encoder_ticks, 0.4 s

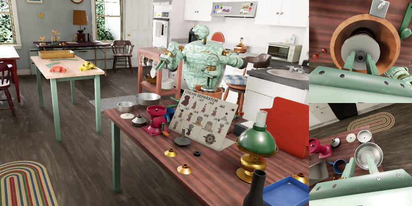R joints 80 -12 -15 71 104 141 -17, 699 -139 315, 55 -32 -77, -50 -86 -1, 34. L joints 103 37 -80 75 131 -125 45, 606 249 223, 0 0 -100, -61 -79 0, 32. Torso joints 237. Base. Camera 2413 822 709, -82 -47 -32, -51 86 4
2954,1906,1875,2853,3236,3650,1858,34,3218,2464,1143,2907,3541,630,2554,32,237,0,0,2048

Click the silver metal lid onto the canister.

2954,1906,1875,2853,3237,3649,1858,34,3180,2473,1142,2958,3500,672,2568,22,237,0,0,2048
